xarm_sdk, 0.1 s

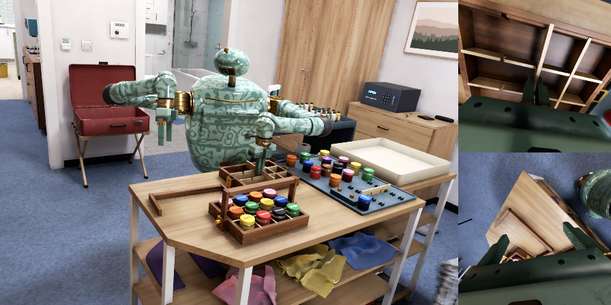R 471 -331 184, 20 1 -98, -93 31 -19, 110. L 459 66 47, 0 0 -100, -32 95 0, 4. Base. Camera 1723 -439 617, -90 26 -35, 24 97 10
right.set_servo_cartesian([471.1, -330.5, 183.8, -169.1, 4.1, -107.5])
right.set_gripper_position(850)
left.set_servo_cartesian([458.6, 65.7, 47.2, -179.8, 0.1, -161.1])
left.set_gripper_position(32)
base.move(0.0, 0.0, 0.0)

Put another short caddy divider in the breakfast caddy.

right.set_servo_cartesian([471.1, -330.5, 183.7, -169.1, 4.0, -107.5])
left.set_servo_cartesian([458.2, 65.8, 41.6, -179.8, 0.1, -161.1])
left.set_gripper_position(1)
